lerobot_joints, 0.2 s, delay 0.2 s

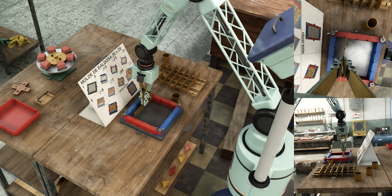R joints 1 35 118 7 26 83, 691 7 100, 0 5 -100, -100 -1 0, 2. Torso joints 166. Base. Camera -54 1171 1403, 39 -62 -68, -85 -53 0
{"j1.pos": 0.9, "j2.pos": 35.2, "j3.pos": 118.4, "j4.pos": 6.5, "j5.pos": 26.5, "j6.pos": 82.8, "grip.pos": 1, "t1.pos": 165.5, "forward.pos": 0.0, "left.pos": 0.0, "turn_left.pos": 0.0}

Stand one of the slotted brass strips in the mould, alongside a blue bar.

{"j1.pos": -0.3, "j2.pos": 36.5, "j3.pos": 118.6, "j4.pos": 2.1, "j5.pos": 25.0, "j6.pos": 87.7, "grip.pos": 0, "t1.pos": 165.6, "forward.pos": 0.1, "left.pos": -0.1, "turn_left.pos": 0.0}
